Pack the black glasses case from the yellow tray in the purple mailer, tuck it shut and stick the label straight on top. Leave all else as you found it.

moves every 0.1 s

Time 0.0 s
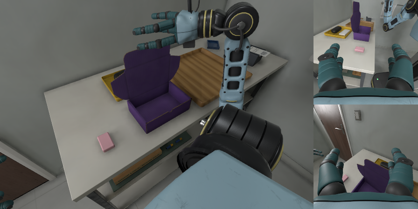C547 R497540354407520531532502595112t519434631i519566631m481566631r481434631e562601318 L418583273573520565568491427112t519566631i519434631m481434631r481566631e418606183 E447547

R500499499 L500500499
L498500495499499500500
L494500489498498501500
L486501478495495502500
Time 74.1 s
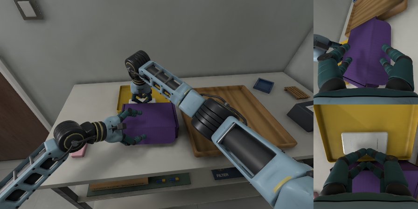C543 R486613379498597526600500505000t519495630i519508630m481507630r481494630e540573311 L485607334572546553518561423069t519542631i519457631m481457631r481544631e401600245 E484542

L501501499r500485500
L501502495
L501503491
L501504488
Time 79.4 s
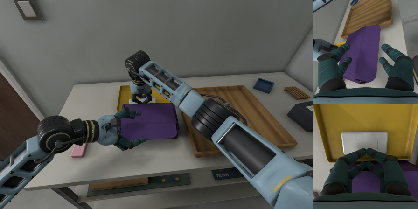C543 R486614379498597526600500505000t519495630i519508630m481507630r481494630e540573311 L485597324574550546520550416069t519543631i519457631m481457631r481542631e397596244 E484542

L500504500
L500506500
L500505500
L501504502
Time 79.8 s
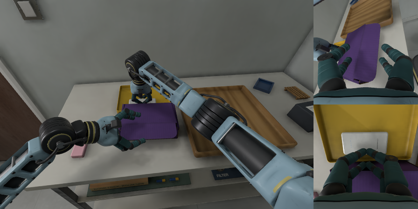C543 R486614379498597526600500505000t519495630i519508630m481507630r481494630e540573311 L485599324574550546520550415069t519543631i519457631m481457631r481542631e397596244 E484542

L501501505
L501499507
L500498507
L500498508
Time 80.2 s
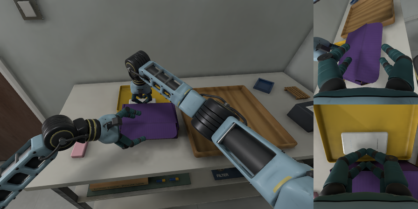C543 R486614379498597526600500505000t519495630i519508630m481507630r481494630e540573311 L485599326574550546520549415069t519543631i519457631m481457631r481544631e398596245 E484542

L500497508
L500498510
L500499510r500496501
L500499509r500494501
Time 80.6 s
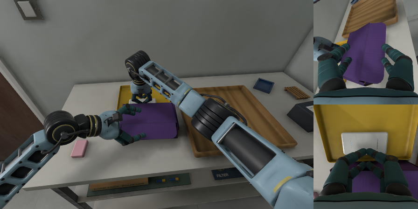C543 R486614379498597526600500505000t519495630i519508630m481507630r481494630e540573311 L485599330574550546519549415069t519543631i519457631m481457631r481549630e399596247 E484542

L500499507r500493501
L500499505r500490501
Lr500488501
Lr500486501
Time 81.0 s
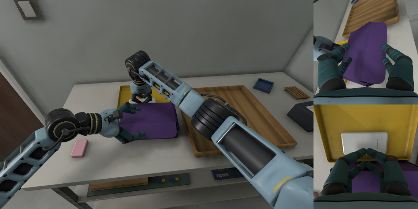C543 R486614379498597526600500505000t519495630i519508630m481507630r481494630e540573311 L485599331574550546519549415069t519543631i519457631m481457631r481551631e400596249 E484542

Lr500484501
Lr500483501
Lr500482500
Lr500481500
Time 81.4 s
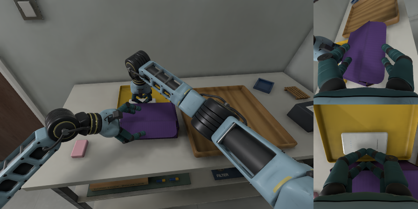C543 R486614379498597526600500505000t519495630i519508630m481507630r481494630e540573311 L485599331574550545519549415069t519543631i519457631m481457631r481548631e400596249 E484542

Lr500481500
Lr500481500
hold
Lr500482499
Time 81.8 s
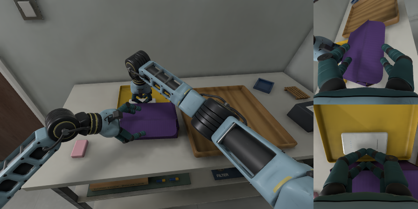C543 R486614379498597526600500505000t519495630i519508630m481507630r481494630e540573311 L485599331574550545519549415069t519543631i519457631m481457631r481545631e400596249 E484542

Lr500482499
Lr500482499
hold
hold
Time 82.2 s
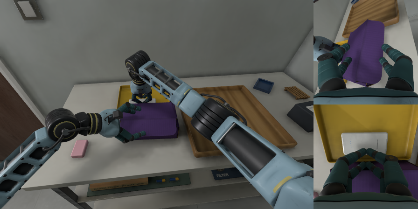C543 R486614379498597526600500505000t519495630i519508630m481507630r481494630e540573311 L485599331574550545519549415069t519543631i519457631m481457631r481543631e400596249 E484542

hold
hold
hold
hold
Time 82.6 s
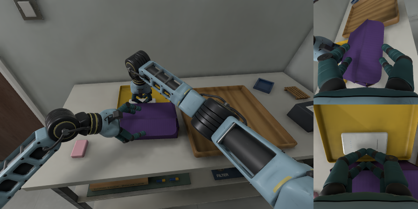C543 R486614379498597526600500505000t519495630i519508630m481507630r481494630e540573311 L485599331574550545520549415069t519543631i519457631m481457631r481542631e400596249 E484542

L500499503t500499500i500502500m500501500r500491500
L500499505i500501500r500493500
L500498508r500493500
L500497511
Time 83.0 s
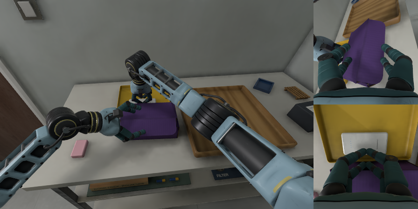C543 R486614379498597526600500505000t519495630i519508630m481507630r481494630e540573311 L485598332574550545519549415068t519542631i519458631m481457631r481546631e400595249 E484542

L500496512
Rm500496498 L500496514i500501500r500495500
L500497514t500495500i500508500m500507500r500490501
L500497514t500489499i500517499m500517499r500481500
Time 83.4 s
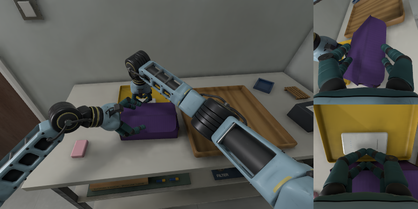C543 R486614379498597526600500505000t519495630i519508630m481507630r481494630e540573311 L485597336574550545519549415066t519541631i519459631m481458631r481549630e402594252 E484542

Rm500496499 L500497513t500483498i500526496m500525496r500470498
L500498513501500500500t500489498i500517497m500518497r500475498
L500500513500500500500t500506501i500491501m500492500r500495500
L500502512m500485501
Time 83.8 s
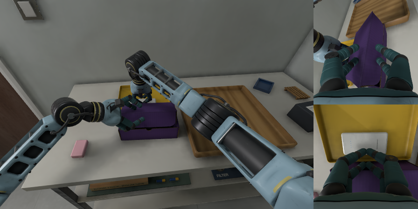C543 R486614379498597526600500505000t519495630i519508630m481507631r481494630e540573311 L485597341574550545519548415041t519531630i519474630m481472630r481536631e404593255 E484542

L500502511m500482501r500503500
L501502508500500500500m500493500
Lm500499500
L501501502
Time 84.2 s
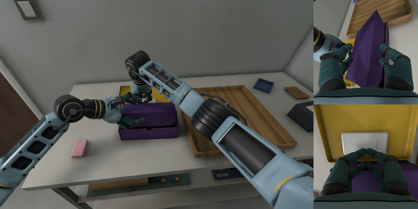C543 R486614379499597526600500505000t519495630i519508630m481507631r481494630e540573311 L485597343574551544519548414059t519538631i519463631m481460631r481542631e405593257 E484542

Lr500495501
Lr500494501
Lr500493501
Lr500492501
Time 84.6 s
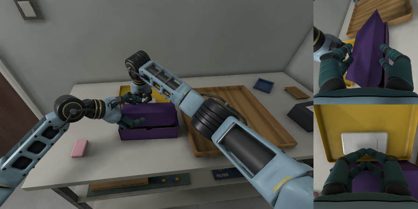C543 R486614379499597526600500505000t519495630i519508630m481507631r481494630e540573311 L484597343574551544519548414059t519538631i519463631m481461631r481542631e405593257 E484542

Lm500501500r500491500
hold
Lr500491500
Lr500491500
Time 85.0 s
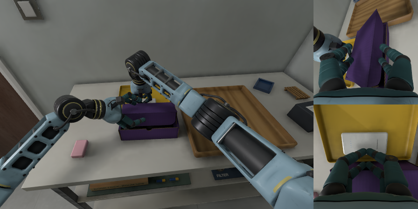C543 R486614379498597526600500505000t519495630i519508630m481507631r481494630e540573311 L484598343574551544519548414059t519538631i519463631m481462631r481540631e405593257 E484542

Lr500491500
Lr500491500
hold
Lr500491500
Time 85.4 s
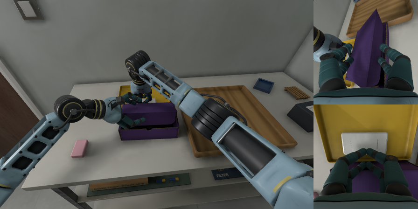C543 R486614379498597526600500505000t519495630i519508630m481507631r481494630e540573311 L484598343574551545519548414059t519538631i519463631m481462631r481538631e405593257 E484542

Lr500491499
hold
hold
hold
Lr500494500
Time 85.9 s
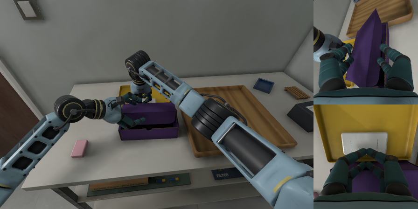C543 R486614379498597526600500505000t519495630i519508630m481507631r481494630e540573311 L485598343574550545519548414059t519538631i519463631m481462631r481536631e405593257 E484542

Lt500495500i500505500m500505500r500496500
L500500500500499500500r500499500
L500501499499499500500t500495500m500505500
L500502498498499499500t500499499r500496500
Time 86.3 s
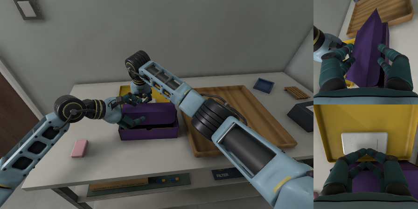C543 R486614379498597526600500505000t519495630i519508630m481507631r481494630e540573311 L484598343574551545520547414050t519533631i519467631m481466631r481537631e405593257 E484542

L500503498497499499500t500496499i500507499m500507499r500489499
Ri500496499 L500504497497499499500t500497499
L500504497497499499500t500495499i500508498m500508499r500488499
L500504497i500505499
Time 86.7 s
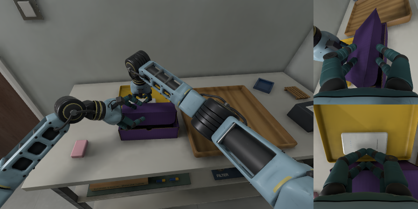C543 R486614379498597526600500505000t519495630i519508630m481507631r481494630e540573311 L484599342574551543521543412040t519529630i519473630m481472630r481532631e405593257 E484542

L500504498498500500500
L500505498t500501501i500496501m500498501r500497501
L499505497498500500500
L499505497497500499500r500496500
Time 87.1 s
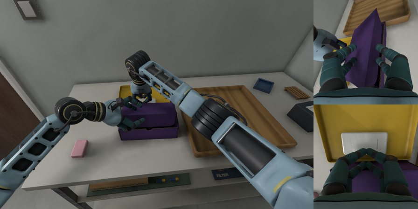C543 R486614379498597526600500505000t519495630i519508631m481507631r481494630e540573311 L484600342574552542521542412041t519530631i519472631m481470631r481534632e405593256 E484542

L500505497496500499500m500499501r500494500
L500505498495500499500r500492499
L500505498493500498500
L500505497491500498500m500502500r500490499
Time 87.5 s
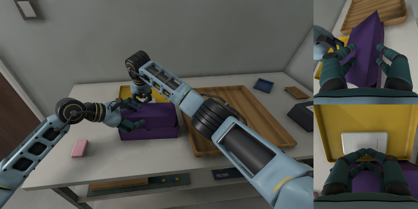C543 R486614379498597526600500505000t519495630i519508631m481507631r481494630e540573311 L484601341575553540521537410043t519530631i519471631m481468632r481534632e405594256 E484542

L500504496488501497500t500506500i500493500m500496500r500497499
L500503495485501497500m500495500r500499499
Ri500497498 L500503495483501496500t500506500m500495499r500501499
R500499498 L501502496481501496500t500504500i500495500m500494500r500506500
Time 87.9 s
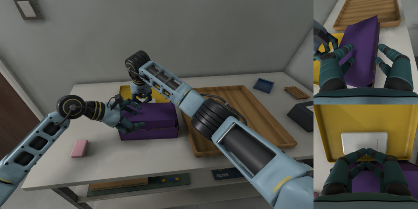C543 R486614379498597526600500505000t519495630i519508630m481507631r481494630e540573310 L484603339577556529522519404055t519536631i519465631m481463631r481531631e406593258 E484542

R500496499 L501502497480500495500t500504500i500496500m500494499r500508500
R501490500i500497499 L500503499480500495500m500495500
R502482501 L500504499481500496500m500496500
R505471502 L500506500484500497500
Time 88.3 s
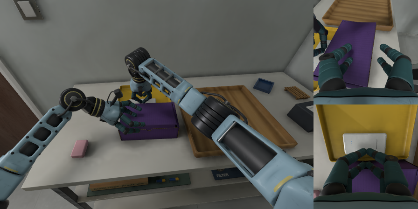C543 R486611379498597526600500505000t519495630i519508630m481507631r481494630e540572311 L484604339580557517522499402061t519539631i519462631m481459631r481538631e409591262 E484542

R511463501501502501500t500501499m500497498r500503499 L500508499486500497500
R522460498502504504500t500497500i500501500m500501499r500498500 L500508500490500498500
R535463493504506506500t500489501i500508500m500509500r500490501 L500506500493500498500m500501500
R550470488505508509500t500484501i500513501m500514501r500485501e562513504 L501499500496500499500m500502500
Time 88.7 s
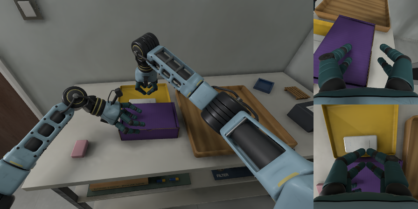C543 R493597378495596529600505501006t519489631i519511630m481511630r481490631e547570313 L484606339582556510521485403061t519539631i519461631m481457631r481539631e412590264 E484542

R560478483506509510500i500512501m500513501e574515499 L501494499m500503500
R566486480506510511500 L500488500499498500500m500504500
R567489478506510511500t500498500 L498483503501496500500t500494500i500506500m500506500r500494500
R567492476506511511500i500501500m500501500r500499500 L494480508504491501500t500489500i500511500m500513500r500490500
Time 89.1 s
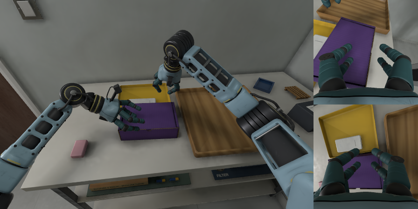C543 R514592372487592538598518491026t519479631i519521631m481521631r481479631e572576310 L484602340582556511524484404057t519536631i519463631m481461631r481537631e411589264 E484542

R567493476506511511500 L491479514506486501500t500497500i500504500m500504500r500495500e493498496
R568495477506511511500 L487477519509480501500t500492499i500513498m500513499r500487498e491500494
R568495477506511511500t500501500i500499500m500499500r500501500 L485476523510477501500t500497500i500504500m500505500r500496500
R568496477506511511500 L485476523511477501500
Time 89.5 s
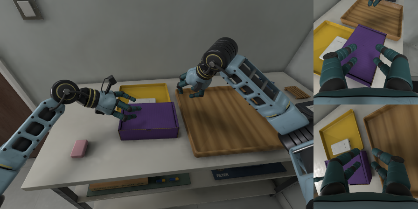C543 R536590365480586547593532480025t519479631i519521631m481521631r481479631e596579298 L479594347576556534545493411039t519529631i519473630m481472631r481527630e408588263 E484542

R566497477506511511500e567479439 L487478521510479501500t500494499i500508499m500508499r500492499
R554497481505509509500 L490484514507485500500t500499500i500499500m500500501r500501500
R542497485504506507500e545454449 L494490508505491500500m500499500
R527497488503503505500e528465463 L496495504503495500500i500496501r500504501
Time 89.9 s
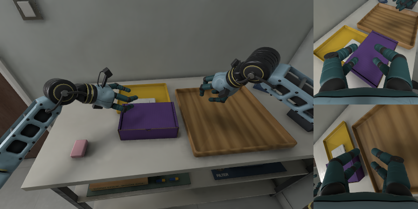C543 R554589360476580555586543474024t519480631i519520631m481520631r481480631e616570279 L476589353568553550559501419037t519527631i519474630m481473631r481527630e405587262 E484542

R523497489503503504500e514499471 L497497502
R526498489503504505500 L498498501501498500500t500501500
R542499485504507507500
R557500481505510509500
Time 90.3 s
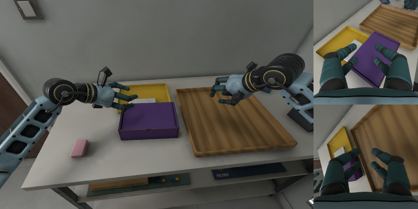C543 R564588356473576559582551472024t519480631i519520631m481520631r481480631e619576269 L476589354567552552561501421040t519528631i519472631m481472631r481528631e405587261 E484542

R567500477506512510500
R570501476506512510500
R569502476506512510500
R567503477506512510500
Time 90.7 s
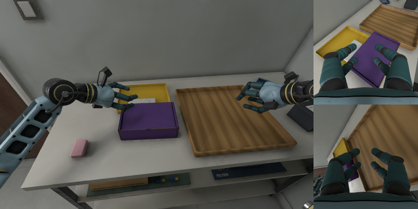C543 R586588349472568568570563467024t519480631i519520631m481520631r481480631e612596253 L476589354567552552561502421040t519528631i519472631m481472631r481528631e405587262 E484542

R566503477506512511500
R566502477507511511500
R566502477507511511500
R566503478507511511500
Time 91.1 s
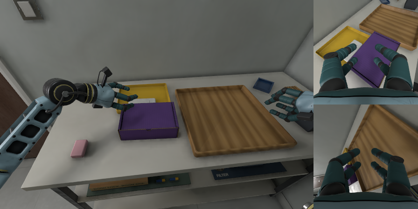C543 R606588343473559576559573464024t519480631i519520631m481520631r481480631e605604244 L476589354567552552561502421040t519528631i519472631m481472631r481528631e405587262 E484542

R565504478506511511500
R565504478506511511500
R565504479507511511500
R565505479507511511500
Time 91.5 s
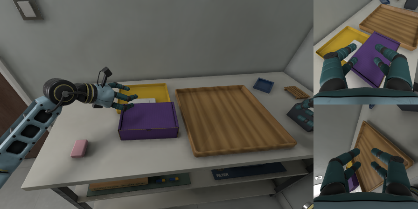C543 R631589335476549584542583464024t519480631i519520631m481520631r481480631e603606242 L476589354567552553561502421040t519528631i519472631m481472631r481528631e405587262 E484542

R565505479507511512500
R565506480507511512500
R565507481507511512500
R565508481507512511500e511490512
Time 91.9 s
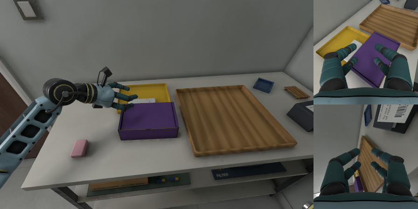C543 R653590328480538590526591467024t519480631i519520631m481520631r481480631e605604243 L476589354567552553561502421040t519528631i519472631m481472631r481528631e405587262 E484542

R564510482507512511500
R563512483507511511500
R560516487507511511500
R553518491506510510500
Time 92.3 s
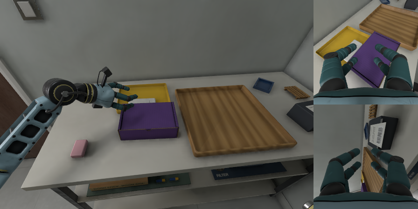C543 R672593323486529595512595472024t519480631i519520631m481520631r481480631e610598247 L476589354567552553561502421040t519528631i519472631m481472631r481528631e405587262 E484542

R540519496504509508500
R526516499503506506500 L499499499
R513511501
hold
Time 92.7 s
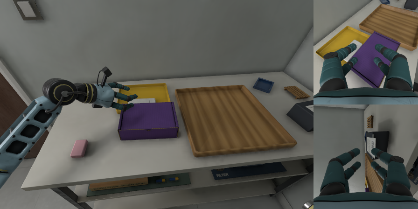C543 R684599322492524597503597476024t519480631i519520631m481520631r481480631e614592250 L475589354567552553561502421040t519528631i519472631m481472631r481528631e405587262 E484542

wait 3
R499499499
hold
hold
R499498499
L498499499
hold
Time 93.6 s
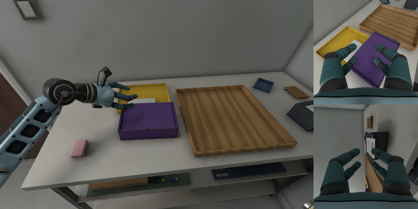C543 R684599323492524597502597476024t519480631i519520631m481520631r481480631e614592251 L475589354567552553561502421040t519528631i519472631m481472631r481528631e405587262 E484542

hold
hold
hold
E490499
E466498
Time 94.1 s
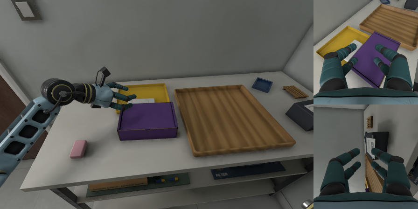C543 R682599326490524597503597476024t519480631i519520631m481520631r481480631e614592253 L473588353566552554562502422040t519528631i519472631m481472631r481528631e404587260 E483542

E437497
L500500498 E417496
E419496
E442497
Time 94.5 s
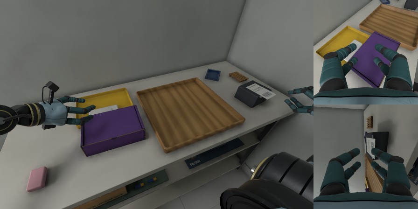C542 R643599376461524589510597478024t519480631i519520631m481520631r481480631e601592286 L436589338547552571583502444040t519528631i519472631m481472631r481528631e398588228 E465541

hold
hold
hold
hold
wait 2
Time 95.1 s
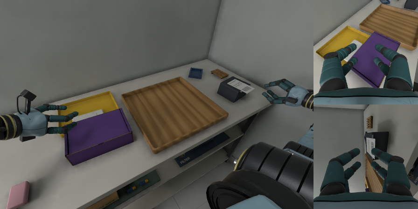C542 R632600386455524586511597479024t519480631i519520631m481520631r481480631e596593293 L428589333541552575587502451040t519528631i519472631m481472631r481528631e399588221 E461541

R497502501
R495507504
R492514508
R489521513
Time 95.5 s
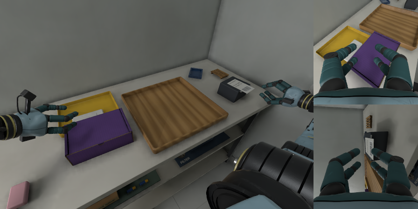C542 R630603388455524586511597479024t519480631i519520631m481520631r481480631e595593293 L428589333541552575587502451040t519528631i519472631m481472631r481528631e399588221 E461541

R487524516
R485523518
R485518517
R486512517t500505500i500495500m500495500r500505500
